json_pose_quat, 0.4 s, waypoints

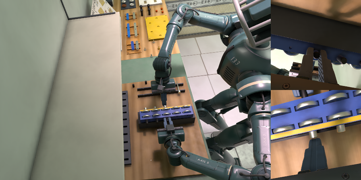R 421 144 89, -6 34 -94, 99 17 0, 0. L 403 244 86, 16 -93 -32, 99 17 0, 11. Base. Camera 397 777 969, 15 -62 -77, -99 -11 -11
{"right": {"position": [0.421, 0.144, 0.089], "rotation": [0.134, -0.635, -0.753, -0.111], "gripper": 0.000}, "left": {"position": [0.403, 0.244, 0.086], "rotation": [0.443, 0.523, 0.623, -0.376], "gripper": 0.011}, "base": [0.000, 0.000, 0.000]}

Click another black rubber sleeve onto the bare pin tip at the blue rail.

{"right": {"rotation": [0.135, -0.635, -0.753, -0.111]}, "left": {"position": [0.403, 0.247, 0.086], "rotation": [0.444, 0.522, 0.624, -0.376], "gripper": 0.021}}
